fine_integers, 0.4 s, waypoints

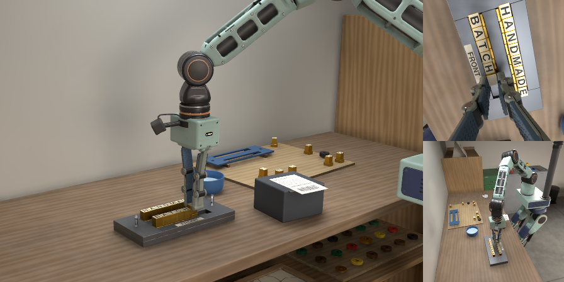R 424 421 861, 0 0 -100, 100 1 0, 14. Base. Camera -522 1166 1298, 74 -62 -25, -64 -77 2
42396,42061,86145,22125,22258,-41,1389,0,0,0

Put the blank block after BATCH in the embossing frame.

42383,42063,85110,22130,22262,-10,708,-13,12,0
